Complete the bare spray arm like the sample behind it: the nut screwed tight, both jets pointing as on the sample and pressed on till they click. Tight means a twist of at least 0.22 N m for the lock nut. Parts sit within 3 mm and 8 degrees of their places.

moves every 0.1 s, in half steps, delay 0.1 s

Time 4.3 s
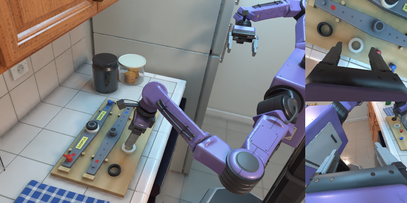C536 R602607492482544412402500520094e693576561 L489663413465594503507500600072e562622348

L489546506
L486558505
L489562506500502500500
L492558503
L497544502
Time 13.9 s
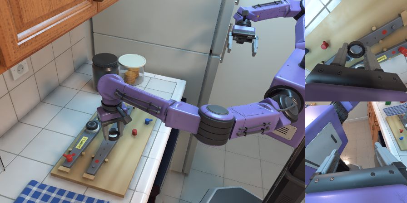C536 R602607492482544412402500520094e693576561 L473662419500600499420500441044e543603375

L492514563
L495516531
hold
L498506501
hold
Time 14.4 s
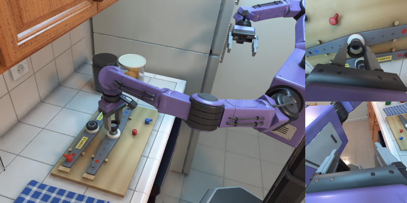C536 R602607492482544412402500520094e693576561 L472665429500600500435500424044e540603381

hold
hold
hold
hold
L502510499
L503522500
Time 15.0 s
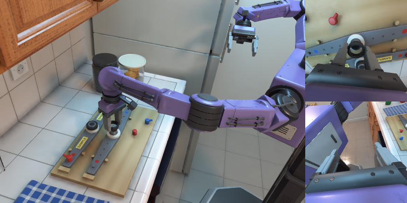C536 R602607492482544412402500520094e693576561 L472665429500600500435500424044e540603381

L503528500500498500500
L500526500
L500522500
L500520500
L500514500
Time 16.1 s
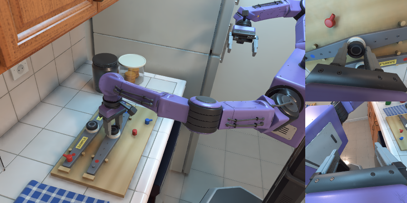C536 R602607492482544412402500520094e693576561 L472671429500600500423500436044e540605381

L502504499500638500500
L500504500500642500500
L500504500500642500500
L500504500500644500500
L502504499500644500500
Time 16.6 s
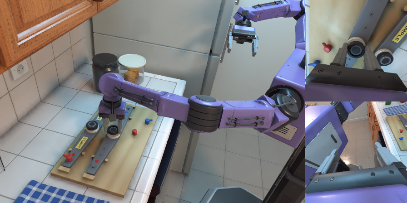C536 R602607492482544412402500520094e693576561 L472671429500600500401500516044e540604381

L502504499500644500500
L502504499500644500500
L502504499500644500500
L502504499500644500500
L502504499500644500500
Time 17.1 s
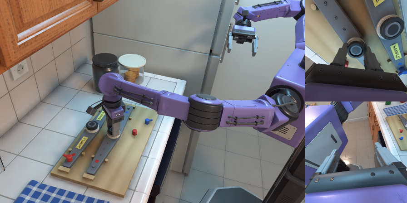C536 R602607492482544412402500520094e693576561 L472671429500600500458500591044e540603382

L502504499500644500500
L502504499500644500500
L502504499500642500500
L502504499500642500500
L502504499500642500500
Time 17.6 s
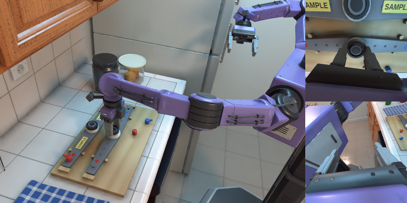C536 R602607492482544412402500520094e693576561 L472671429500600500552500585044e540603382

L502504499500644500500
L502504499500644500500
L502504499499644498500
L502504499499644498500
L500504497499644498500
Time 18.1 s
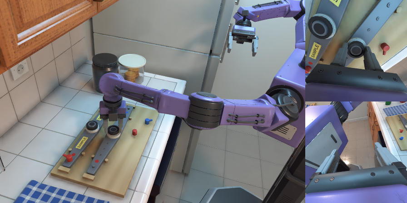C536 R602607492482544412402500520094e693576561 L472671429500600500600500504044e540602382

L500504497500644500500
L500504497500644500500
L500504497500644500500
L500504497500642500500
L500504497500636500500
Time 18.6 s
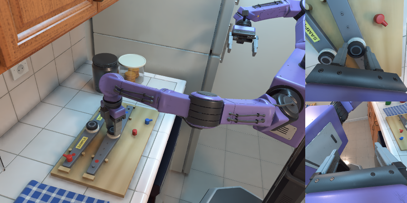C536 R602607492482544412402500520094e693576561 L472671429500600500551500414044e540601382

L499504498500600500500
hold
hold
hold
hold
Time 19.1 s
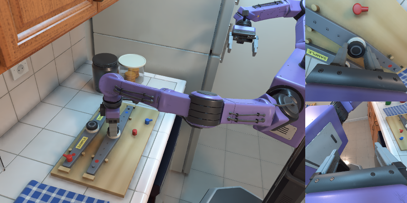C536 R602607492482544412402500520094e693576561 L472671429500600500510500400044e540601383

L499504498500502500500
hold
hold
hold
L499500498
hold
hold
hold
L500500500
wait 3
L500502500500456500511
L500502500500410500500
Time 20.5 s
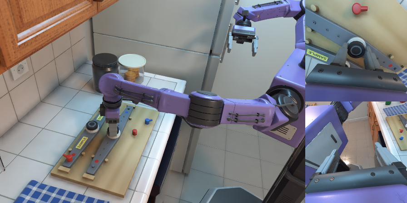C536 R602607492482544412402500520094e693576561 L472671429500600500512500401052e540601383

L500502500500372500500
L502502499500358500500
L502502499500356500500
L502500499500354500500
L500500500500354500500
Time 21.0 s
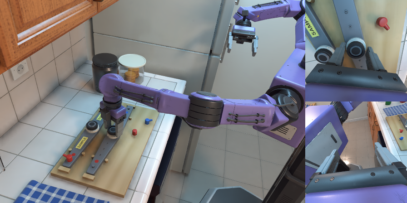C536 R602607492482544412402500520094e693576561 L472671429500600500581500442055e540601382

L500500500500354500500
L500500500500354500500
L500500500500354500500
L500498500500354500500
L500498500500354500500
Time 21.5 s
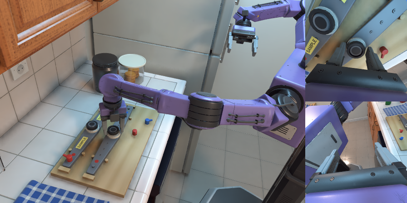C536 R602607492482544412402500520094e693576561 L472672429500600500588500547055e540602382

L500498500500354500500
L500500500500354500500
L500500500500354500500
L500500500500354500500
L500500500500354500500
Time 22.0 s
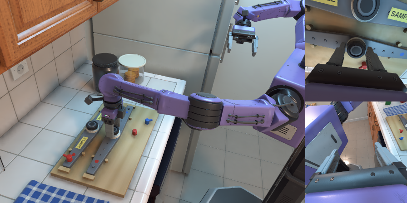C536 R602607492482544412402500520094e693576561 L472671429500600500508500600055e540602382

L500500500500354500500
L500500500500354500500
L500500500500354500500
L502500499500354500500
L502500499499354498500
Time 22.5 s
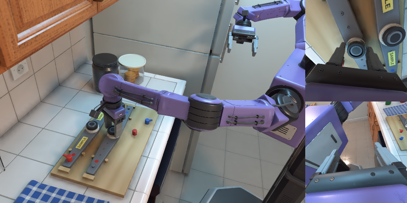C536 R602607492482544412402500520094e693576561 L472671429500600500426500567055e540603382

L501500502499354498500
L501500502500354500500
L501500502500354500500
L500500500500362500500
L500500500500398500500
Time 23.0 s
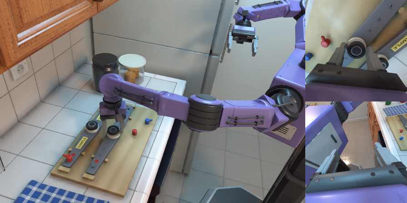C536 R602607492482544412402500520094e693576561 L472671429500600500407500465055e540604381

L500500500500450500483
L500500500500522500500
L500500500500582500500
L500500500500624500500
L500500500500642500500
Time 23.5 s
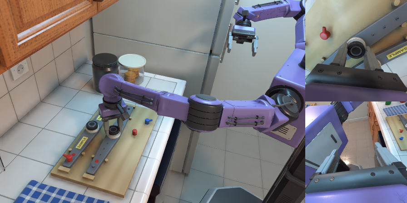C536 R602607492482544412402500520094e693576561 L472671429500600500403500474044e540603382

L500500500500646500500
L500500500500646500500
L502500499500646500500
L502500499500646500500
L502500499500646500500
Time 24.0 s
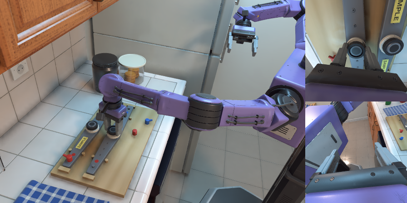C536 R602607492482544412402500520094e693576561 L472672429500600500427500568044e540603382

L500500500500646500500
L500500500500646500500
L500500500500646500500
L502500499500646500500
L502500499500646500500
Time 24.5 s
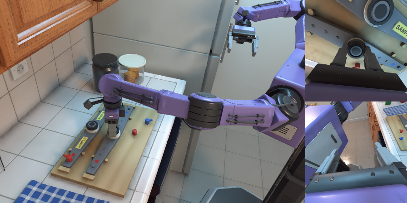C536 R602607492482544412402500520094e693576561 L472672429500600500518500598044e540602382

L502500499500648500500
L502500499500648500500
L502500499500648500500
L500500500500646500500
L500500500500646500500
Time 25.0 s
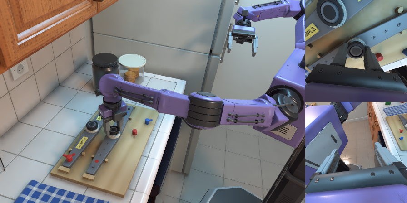C536 R602607492482544412402500520094e693576561 L472672429500600500593500536044e540602382

L500500500500646500500
L500500500500646500500
L500500500500646500500
L500500500500646500500
L500500500500646500500
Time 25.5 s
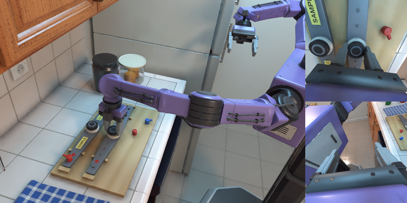C536 R602607492482544412402500520094e693576561 L472672429500600500586500449044e540601383

L500500500500646500500
L500500500500640500500
L500500500500602500500
L500500500500558500500
hold
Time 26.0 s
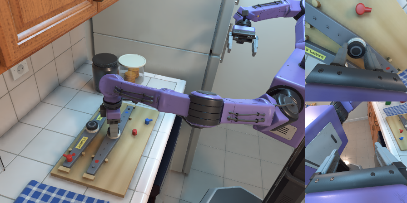C536 R602607492482544412402500520094e693576561 L472672429500600500511500401044e540601383

hold
hold
hold
L500500500500456500511
L500500500500412500500
L500500500500372500500
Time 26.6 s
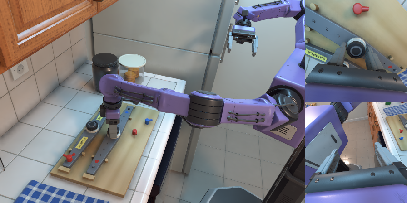C536 R602607492482544412402500520094e693576561 L472672429500600500518500402055e540601383

L500500500500358500500
L500500500500354500500
L500500500500354500500
L500500500500354500500
L500500500500354500500
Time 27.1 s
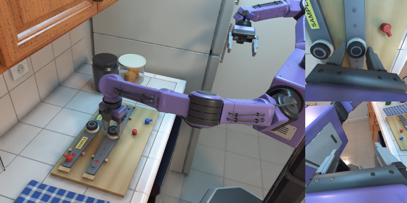C536 R602607492482544412402500520094e693576561 L472672429500600500591500459055e540601383

L500498500500354500500
L500498500500354500500
L500498500500354500500
L502500499500354500500
L502500499498354501500
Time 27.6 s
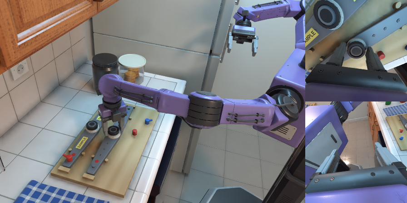C536 R602607492482544412402500520094e693576561 L472672429501600500583500555055e540602383

L502500499498354501500
L500500500498354501500
L500500500500354500500
L500500500500354500500e499510496
L500500500500354500500
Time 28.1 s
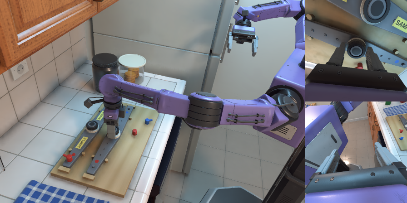C536 R602607492482544412402500520094e693576561 L472672429500600500488500599055e540602382

L500500500500354500500
L500500500500354500500
L500500500500354500500
L501498502500354500500
L501500502500354500500
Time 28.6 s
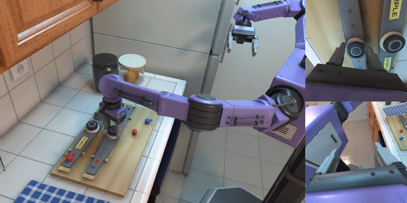C536 R602607492482544412402500520094e693576561 L472672429500600500410500543055e540604382

L500500500500354500500
L500500500500354500500
L500500500500362500500
L500500500500400500500
L500500500500450500483
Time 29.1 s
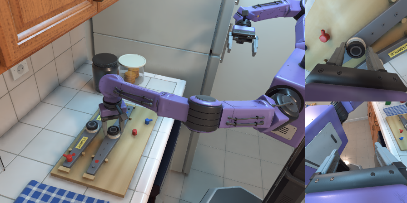C536 R602607492482544412402500520094e693576561 L472672429500600500413500451055e540604381

L500500500500522500500
L500498500500582500500
L500500500500624500500
L500500500500642500500
L500500500500646500500
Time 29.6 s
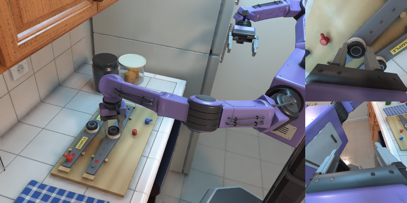C536 R602607492482544412402500520094e693576561 L472672429500600500401500485044e540604381

L500500500500646500500
L500500500500646500500
L500500500500646500500
L500500500500646500500
L500500500500646500500
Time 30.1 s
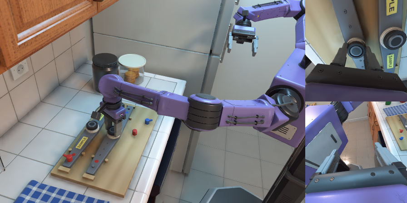C536 R602607492482544412402500520094e693576561 L472672429501600500442500582044e540603382

L500500500500646500500
L500500500501648502500
L500500500501648502500
L500500500501648502500
L500500500500646500500
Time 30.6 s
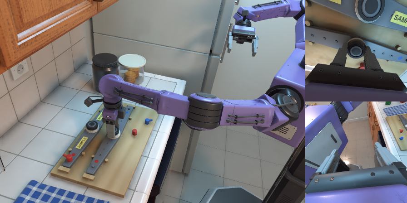C536 R602607492482544412402500520094e693576561 L472672429500600500539500592044e540602382

L500500500500646500500
L500500500500646500500
L500500500500646500500
L501500502500646500500
L501500502500646500500
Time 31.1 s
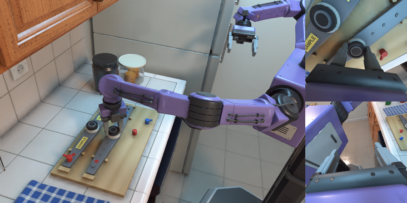C536 R602607492482544412402500520094e693576561 L472672429500600500599500517044e540602383

L501500502500646500500
L501500502500646500500
L501500502500646500500
L501500502500646500500
L500500500500646500500
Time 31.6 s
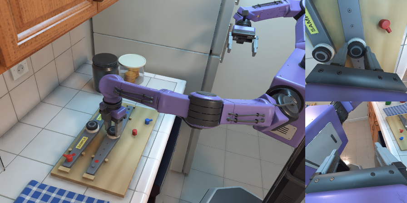C536 R602607492482544412402500520094e693576561 L472672429500600500574500433044e540601383

L500500500500640500500
L500500500500602500500
L502498499500558500500
hold
hold
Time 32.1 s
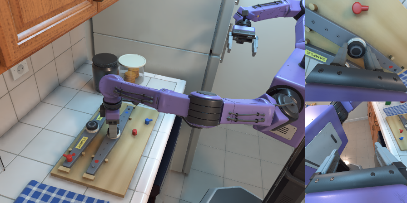C536 R602607492482544412402500520094e693576561 L472672429500600500508500400044e540601383

hold
L501498502
L501498502500476500511
L501498502500434500500
L500500500500392500500
L500500500500366500500
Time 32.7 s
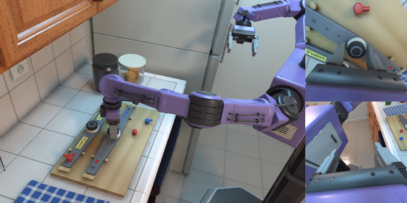C536 R602607492482544412402500520094e693576561 L472672429500600500518500402055e540601383

L500500500500358500500
L500500500500354500500
L500500500500354500500
L500500500500354500500
L500500500500354500500
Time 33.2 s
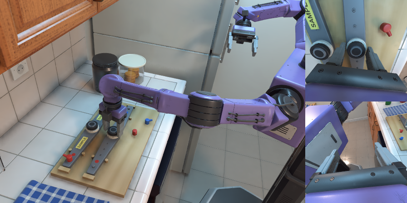C536 R602607492482544412402500520094e693576561 L472672429500600500595500468055e540601383

L500500500500354500500
L500500500501354502500
L500500500501354502500
L502500499500354500500
L500498500500354500500
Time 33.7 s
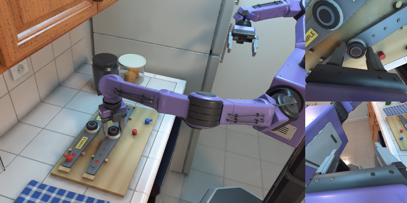C536 R602607492482544412402500520094e693576561 L472672429500600500578500563055e540602382

L500500500500354500500
L500500500500354500500
L500500500500354500500
L502500499500354500500
L500500500500354500500
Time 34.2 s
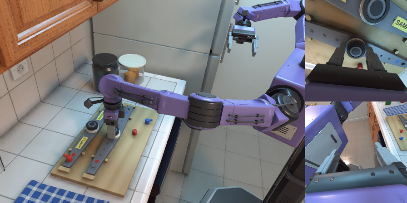C536 R602607492482544412402500520094e693576561 L472672429500600500499500600055e540602382

L502500499500354500500
L500500500500354500500
L500500500500354500500
L500500500500354500500
L500498500500354500500
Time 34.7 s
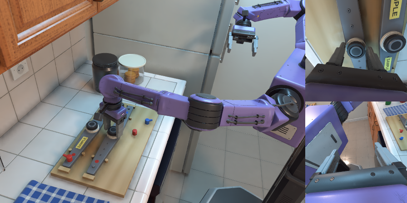C536 R602607492482544412402500520094e693576561 L472672429500600500410500544055e540603382

L500498500500354500500e499508498
L501498502500354500500
L500500500500378500500
L500500500500422500500
L502502499500486500483
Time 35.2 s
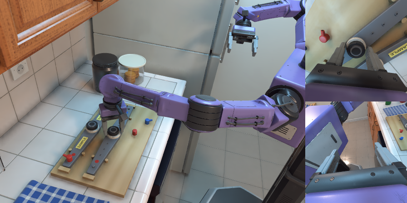C536 R602607492482544412402500520094e693576561 L472672429500600500412500452055e540604381

L500500500500554500500
L500500500500604500500
L500500500500632500500
L500500500500642500500
L500500500500644500500
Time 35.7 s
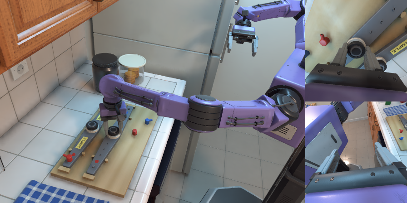C536 R602607492482544412402500520094e693576561 L472672429500600500400500495044e540604382

L500500500500644500500
L500500500500642500500
L500500500500642500500
L500500500500644500500
L500500500500644500500
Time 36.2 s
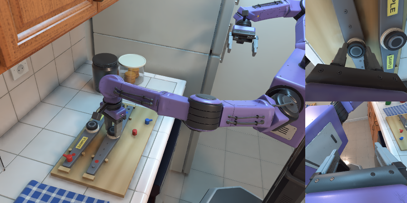C536 R602607492482544412402500520094e693576561 L472672429500600500440500580044e540603382

L500500500500644500500
L500500500500644500500
L500500500500644500500
L500500500500644500500
L500500500500642500500
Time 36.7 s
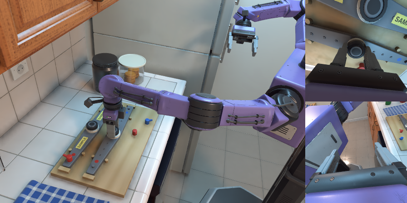C536 R602607492482544412402500520094e693576561 L472672429500600500535500594044e540602382

L500500500500630500500
L500500500500610500500
L501500502500578500500
L501500502500546500500
hold
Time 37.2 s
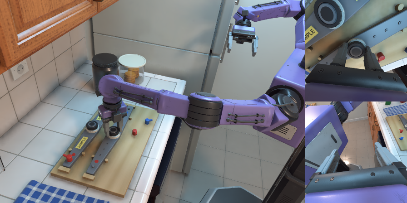C536 R602607492482544412402500520094e693576561 L472673429500600500589500546044e540602383

hold
hold
hold
hold
L500500500500504500515
hold
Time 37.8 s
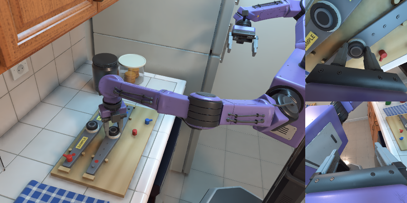C536 R602607492482544412402500520094e693576561 L472673429500600500592500539043e540602383

hold
hold
hold
hold
L507480502
L516460508501496502497
